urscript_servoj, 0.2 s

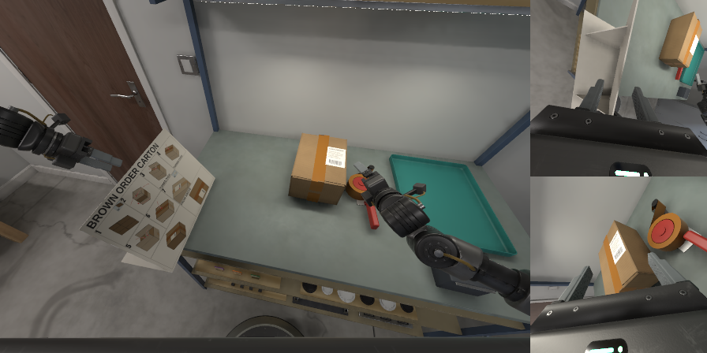R joints 19 55 -51 126 26 -58 -81, 557 -327 1073, 92 -1 -40, -33 -60 -73, 99. L joints 104 70 -107 89 -59 29 112, 542 447 1151, 25 -53 -81, -16 -85 50, 51. Torso joints 886. Base. Head 0 49. Camera 128 0 1579, 65 0 -76, 0 -100 0
servoj([0.3312, 0.9548, -0.8975, 2.1999, 0.4610, -1.0066, -1.4138]) # right
rq_move(26) # right
servoj([1.8199, 1.2217, -1.8702, 1.5567, -1.0304, 0.5086, 1.9467]) # left
rq_move(137) # left
set_torso([0.886])
set_base([0.000, 0.000, 0.0000])
set_head([-0.0014, 0.8610])

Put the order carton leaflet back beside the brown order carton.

servoj([0.3328, 0.9545, -0.8979, 2.1962, 0.4569, -1.0046, -1.4099]) # right
servoj([1.7708, 1.2038, -1.8651, 1.5658, -0.9791, 0.4828, 1.9701]) # left
set_base([0.000, 0.000, 0.0002])
